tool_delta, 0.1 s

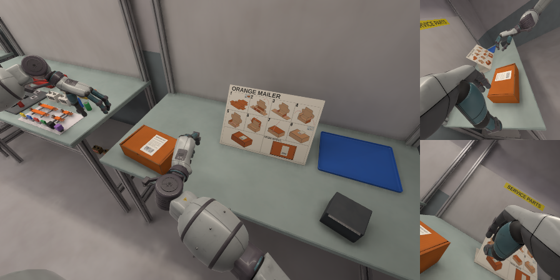R -90 590 554, 21 67 71, 20 -74 64, 18, tips 21 39 153, 30 77 154, 6 77 154. L -543 543 746, 17 98 0, -98 17 3, 90, tips 21 -3 154, 30 -114 154, 5 -114 154. Base. Camera 772, -2 71 71, 100 3 0

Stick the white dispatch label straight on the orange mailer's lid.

R500500501500500500502t500498500i500502500m500502500 L504490510497500504501t500500500i500500500m500500500 B500500500
